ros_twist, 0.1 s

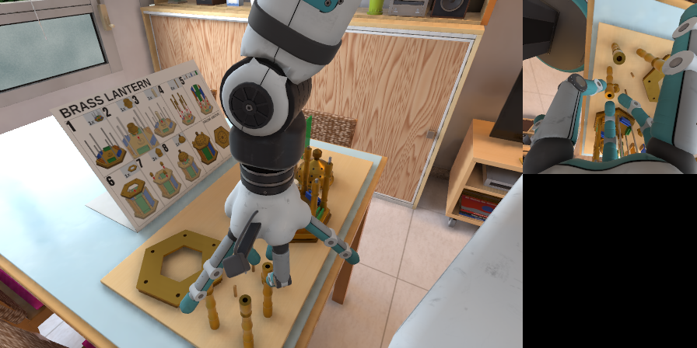R 349 154 140, 0 0 -100, 93 -38 0, 28, tips 0 -22 146, 113 -37 129, 13 18 147, -13 18 147, -113 -37 129. Camera 146 329 488, 63 -52 -58, -64 -77 -1

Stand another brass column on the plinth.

twist: {linear: {x: 0.004, y: -0.002, z: -0.023}, angular: {x: 0.00, y: 0.00, z: 0.00}}
gripper: {position: 0.019}
thumb: {thumb_x: 0.000, thumb_y: 0.000, thumb_z: 0.000}
index: {index_x: 0.000, index_y: 0.000, index_z: 0.000}
middle: {middle_x: -0.009, middle_y: -0.010, middle_z: 0.003}
ring: {ring_x: 0.000, ring_y: 0.000, ring_z: 0.000}
little: {little_x: 0.000, little_y: 0.000, little_z: 0.000}
